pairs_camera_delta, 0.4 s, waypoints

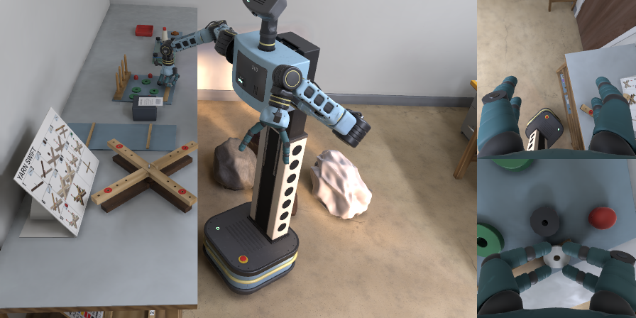R -377 -392 2391, -8 78 62, 49 -51 71, 12, tips 19 -13 110, 19 15 109, -19 16 110, -19 -15 109. L 74 -19 1271, -28 94 19, -96 -27 -3, 112, tips 19 66 131, 19 -66 131, -19 -66 131, -19 66 131. Base. Camera 1196, 7 -79 -61

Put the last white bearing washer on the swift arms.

R: position x=+3 y=-29 z=-34 grip=-12 thumb thumb_x=+0 thumb_y=+4 thumb_z=-3 index index_x=+0 index_y=-6 index_z=-4 middle middle_x=+0 middle_y=-6 middle_z=-4 ring ring_x=+0 ring_y=+5 ring_z=-3 | L: position x=+0 y=+0 z=+0 rotation rx=+0.1 ry=+0.0 rz=+0.0 | base forward=+0 left=+0 turn_left=+0.0
